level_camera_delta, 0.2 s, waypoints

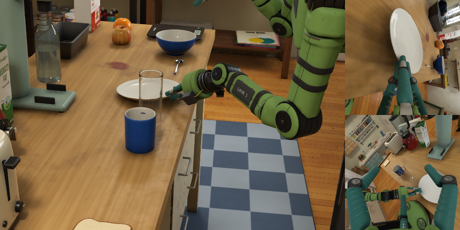R 44 371 1641, -62 34 -71, -75 2 66, 102. L 21 672 1569, -62 51 60, -37 -86 36, 9. Camera 706, 1 43 90, 100 -3 0

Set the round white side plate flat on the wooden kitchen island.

R500500500 L501500499501500499519
